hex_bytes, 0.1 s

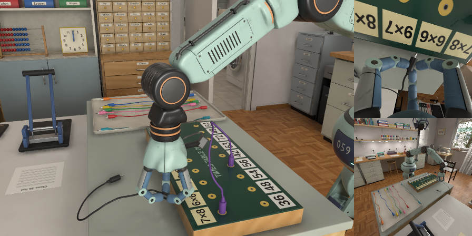R -24 395 530, -1 100 0, 1 0 -100, 13, tips 0 -16 133, 10 9 131, -12 6 131. Base. Camera 436, 0 37 93, 100 0 0

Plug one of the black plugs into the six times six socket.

8197F77E7800800800FF5800800800800800800800800800800800800
